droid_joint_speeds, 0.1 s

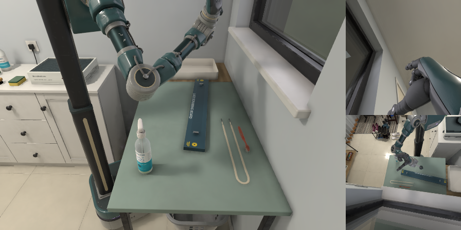R joints 4 47 -1 118 80 81 -90, 417 -442 623, 32 -85 42, -39 29 88, 72, tips 15 -12 123, 15 105 124, 6 43 75, -10 40 66, -21 39 60. Torso joints 894. Base. Camera -90 -982 638, 37 72 -58, 89 -46 -1

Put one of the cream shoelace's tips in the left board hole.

[-0.59, 0.76, -0.54, -0.35, -0.79, -0.45, 0.38, 0.25, 0.000, 0.000, 0.000, 0.000, 0.000, 0.000, 0.000, 0.000, 0.000, 0.000, 0.000, 0.000, 0.000, 0.000, 0.000, -0.009, 0.000, 0.000, 0.00]
